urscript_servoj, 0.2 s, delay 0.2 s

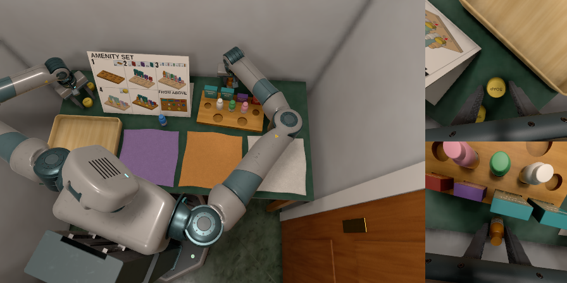R joints 84 23 -89 78 -103 78 -141, 750 -105 52, 20 6 -98, -29 96 0, 38. L joints 71 87 -84 119 -97 79 -80, 424 514 24, 0 0 -100, -92 39 0, 60. Torso joints 631. Base. Camera 57 -270 1161, 32 12 -94, 35 -94 0
servoj([1.4708, 0.4079, -1.5607, 1.3668, -1.7906, 1.3538, -2.4619]) # right
rq_move(179) # right
servoj([1.2434, 1.5117, -1.4663, 2.0762, -1.6984, 1.3829, -1.3967]) # left
rq_move(135) # left
set_torso([0.631])
set_base([0.000, 0.000, 0.0000])

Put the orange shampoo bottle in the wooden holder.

servoj([1.4712, 0.4078, -1.5613, 1.3678, -1.7896, 1.3561, -2.4610]) # right
rq_move(191) # right
set_base([0.000, 0.000, -0.0003])
